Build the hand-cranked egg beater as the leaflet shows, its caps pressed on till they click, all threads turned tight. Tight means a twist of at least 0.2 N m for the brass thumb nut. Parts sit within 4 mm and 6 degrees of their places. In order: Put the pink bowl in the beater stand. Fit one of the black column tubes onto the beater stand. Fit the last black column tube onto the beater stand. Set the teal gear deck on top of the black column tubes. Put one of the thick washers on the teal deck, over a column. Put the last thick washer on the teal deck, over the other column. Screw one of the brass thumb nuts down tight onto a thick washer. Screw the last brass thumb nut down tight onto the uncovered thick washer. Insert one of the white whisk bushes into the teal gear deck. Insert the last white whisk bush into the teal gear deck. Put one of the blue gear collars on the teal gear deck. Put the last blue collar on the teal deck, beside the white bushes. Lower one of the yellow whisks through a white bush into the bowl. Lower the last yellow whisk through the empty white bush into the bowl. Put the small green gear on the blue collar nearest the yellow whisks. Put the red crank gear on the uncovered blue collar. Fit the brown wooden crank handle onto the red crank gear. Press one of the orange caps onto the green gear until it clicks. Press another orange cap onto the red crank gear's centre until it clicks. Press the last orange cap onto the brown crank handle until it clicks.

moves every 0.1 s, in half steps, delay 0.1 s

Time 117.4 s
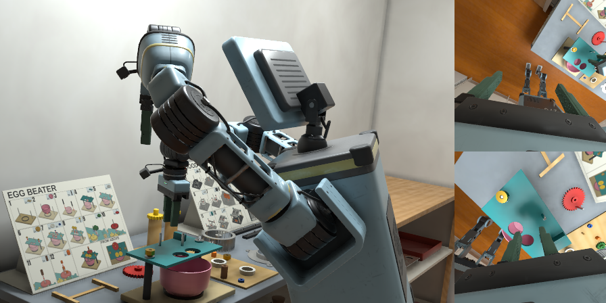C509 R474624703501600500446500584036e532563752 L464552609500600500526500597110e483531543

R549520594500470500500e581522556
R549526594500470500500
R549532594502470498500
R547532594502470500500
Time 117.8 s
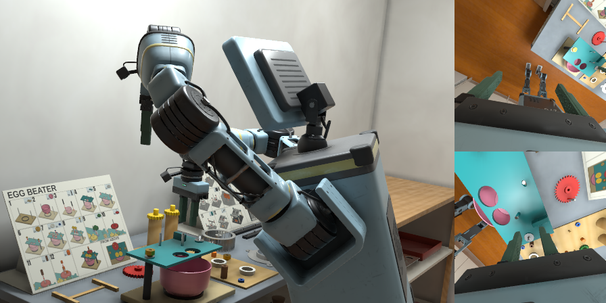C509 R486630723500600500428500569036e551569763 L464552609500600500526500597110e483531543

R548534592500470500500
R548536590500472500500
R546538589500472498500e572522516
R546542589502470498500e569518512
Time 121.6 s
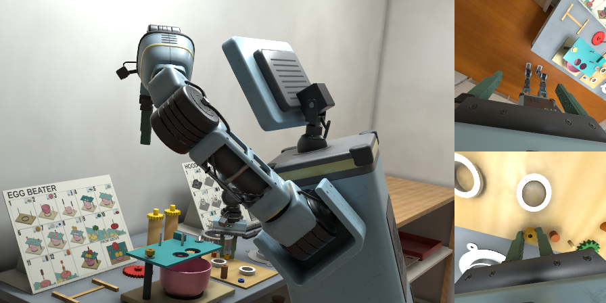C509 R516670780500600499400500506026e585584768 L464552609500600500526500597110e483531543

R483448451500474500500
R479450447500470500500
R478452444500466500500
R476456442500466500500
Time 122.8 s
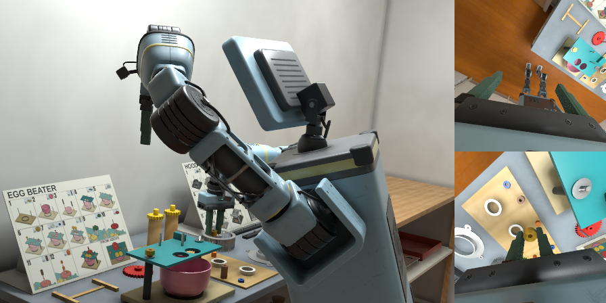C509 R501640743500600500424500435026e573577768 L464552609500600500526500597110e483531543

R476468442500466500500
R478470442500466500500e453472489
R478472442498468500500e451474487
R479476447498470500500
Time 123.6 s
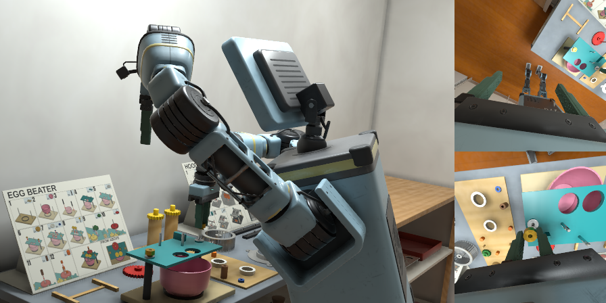C509 R493633723500600500457500410026e557571765 L464552609500600500526500597110e483531543

hold
R500502500
hold
hold
hold
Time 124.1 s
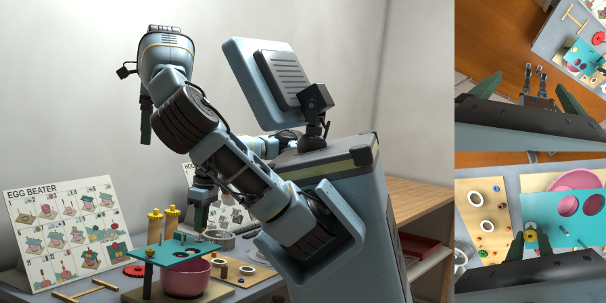C509 R493634723500600500457500410026e556571765 L464552609500600500526500597110e483531543

R500502500
R500504498
R500506498
R500506500
R500508500
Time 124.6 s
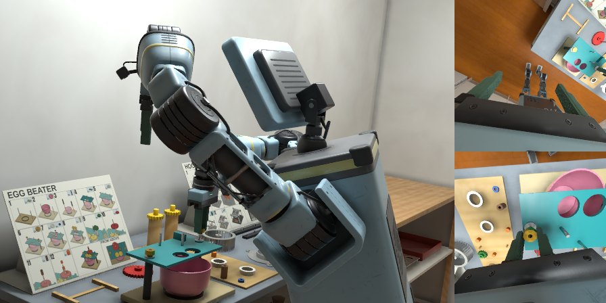C509 R493635722500600500457500410026e556571765 L464552609500600500526500597110e483531543

R500510500
R500510500
R500510500
R500508500
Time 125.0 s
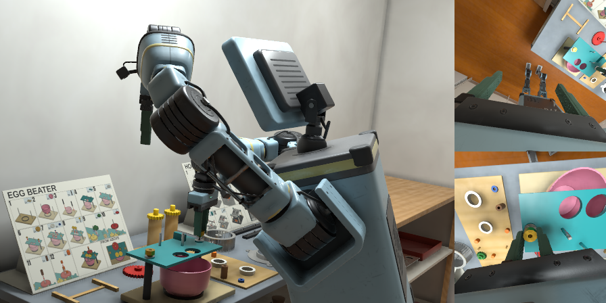C509 R493637722500600500457500410026e556572765 L464552609500600500526500597110e483531543

R500508500
R500508500
hold
hold
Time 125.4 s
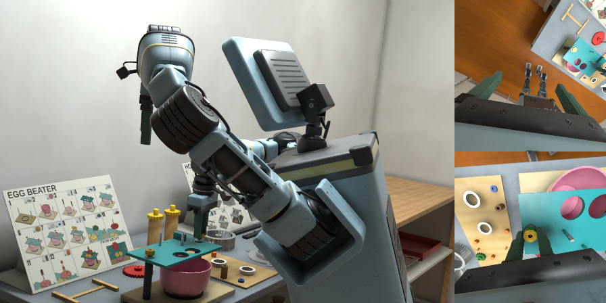C509 R493639722500600500457500410026e555573765 L464552609500600500526500597110e483531543

R500502500500550500500e502494500
R500502500500598502500
R500502500500614502500
R500502500498616500500e500498500
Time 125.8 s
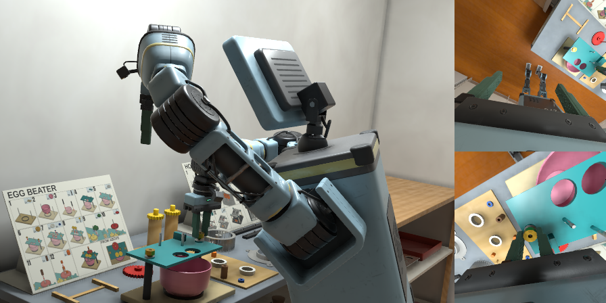C509 R493639722500600501414500448026e556573765 L464552609500600500526500597110e483531543

R500502500498618500500
R500502500500616500500
R500502500500616502500e500500500
R500502500500618502500
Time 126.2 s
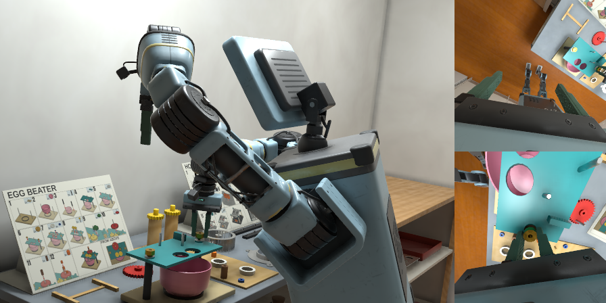C509 R493639722500600500406500534026e555572765 L464552609500600500526500597110e483531543

R500500500498616500500e502494500
R500500500498616500500
R500500500500616500500
R500500500500616500500e500498500
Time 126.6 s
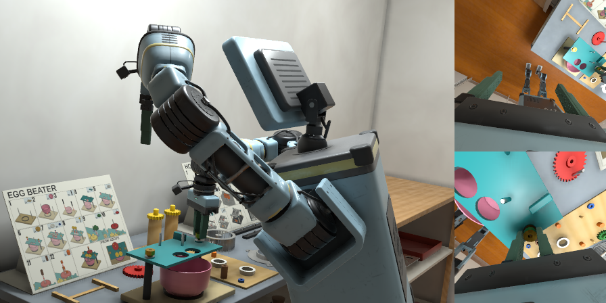C509 R493639722501600500478500598026e555572765 L464552609500600500526500597110e483531543

R500500500498616502500
R500500500500618502500e502496500
R500500500498618500500
R500500500498616500500
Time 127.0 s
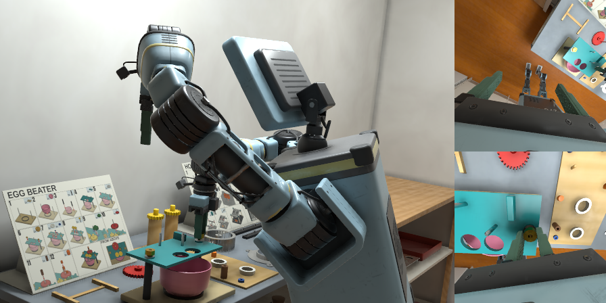C509 R493639723500600500553500585026e555571764 L464552609500600500526500597110e483531543

R500500500500616500500e500496500
R500500500500616502500
R500500500500616502500e502496500
R500500500498616502500
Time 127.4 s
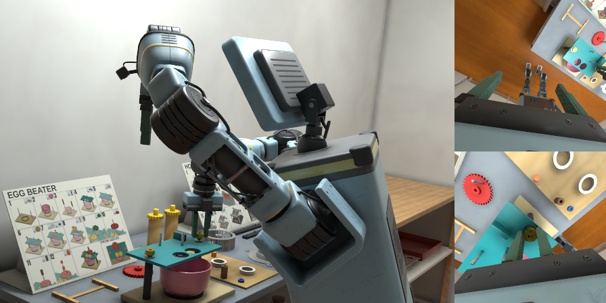C509 R493639723500600500600500502026e555571764 L464552609500600500526500597110e483531543

R500500498498616502500e498496498
R500502500500610500510
R500502500500568500509
hold
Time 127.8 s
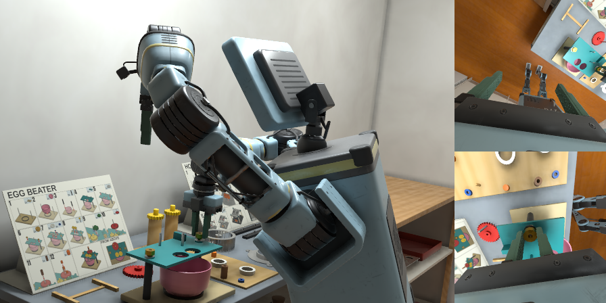C509 R493639723500600500582500443026e555570764 L464552609500600500526500597110e483531543

hold
R500502500500500500500
R500500500
hold
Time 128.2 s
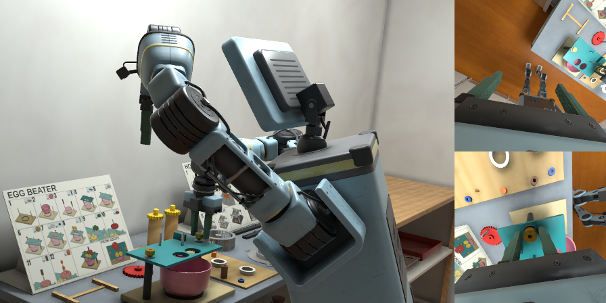C509 R493639722500600500581500442035e555570764 L464552609500600500526500597110e483531543

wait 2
R500500500500452500500
R500500500500402500500e502496500
R500502500500386500500
R500500500502384500500
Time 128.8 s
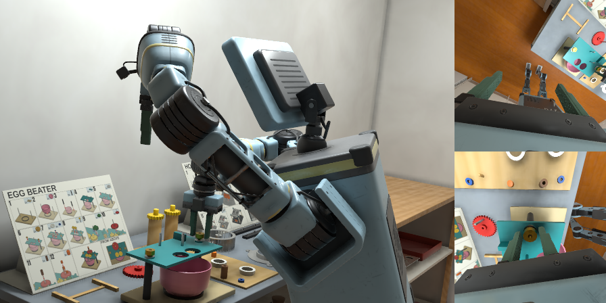C509 R493639722500600500600500496035e556570764 L464552609500600500526500597110e483531543

R500500500502384500500
R500500500500384498500e498502500
R500500500500384498500
R500500500500384500500e500500500
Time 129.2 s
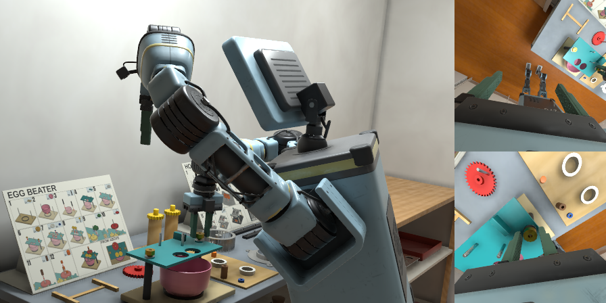C509 R493639723500600500574500567035e555571764 L464552609500600500526500597110e483531543

R500500500500384500500
R500500500500384500500e500500500
R500500500502384500500
R500500500502384500500
